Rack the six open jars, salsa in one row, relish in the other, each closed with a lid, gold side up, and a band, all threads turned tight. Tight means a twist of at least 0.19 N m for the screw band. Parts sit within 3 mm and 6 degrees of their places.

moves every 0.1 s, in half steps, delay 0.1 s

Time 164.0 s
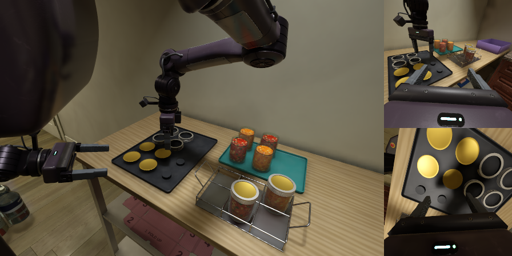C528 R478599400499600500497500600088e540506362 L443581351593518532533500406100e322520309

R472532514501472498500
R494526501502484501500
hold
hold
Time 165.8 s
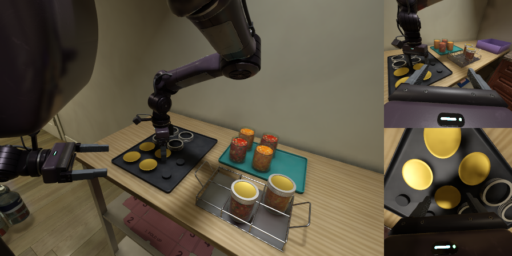C528 R472615404500600500478500597088e529514366 L443581350593518532533500406100e322520309

hold
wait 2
R501498498500500500476
hold
hold
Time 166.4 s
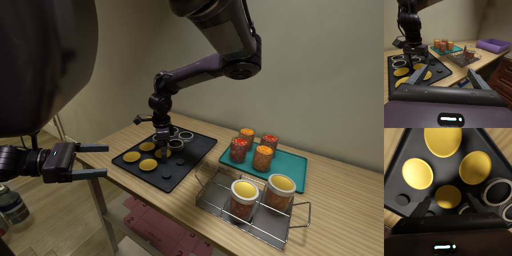C528 R473615403500600500478500597088e529514366 L443581350593518532533500406100e322520309

hold
hold
hold
R500490497
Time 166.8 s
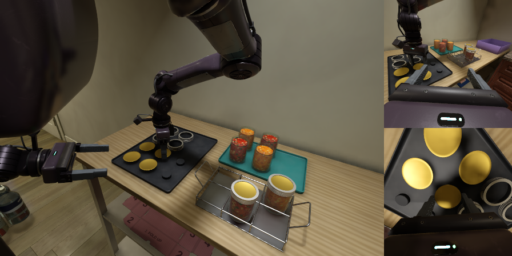C528 R473615404500600500478500597066e529514366 L443581350593518532533500406100e322520309

R500476497
R507456498
R515436497500502500500
R536424493500504500500
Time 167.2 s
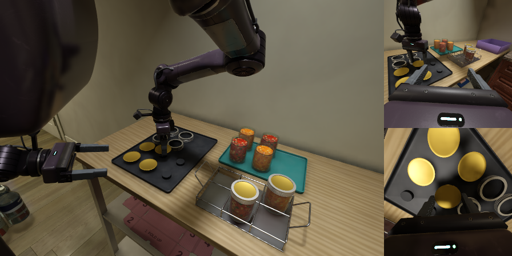C528 R474608403500600500478500598066e531512366 L443581351593518532533500406100e322520309

R563418488500506500500
R589430483500510500500
R607450479500512500500
R616468478500512500500
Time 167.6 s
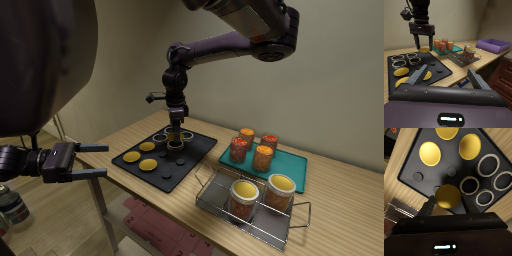C528 R489592401500600500484500599066e543502360 L443581350593517532533500406100e322520309

R619476481500512500500
R619478481500512500500
R619478481500510500500
R620480479498510499500
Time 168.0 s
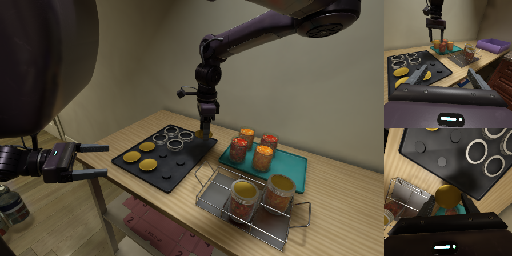C528 R516587396500600500493500600066e557489345 L443581350593518532533500406100e322520309

R620480479498512499500
R614478480500512500500
R607480479500512500500
R593484484500512500500
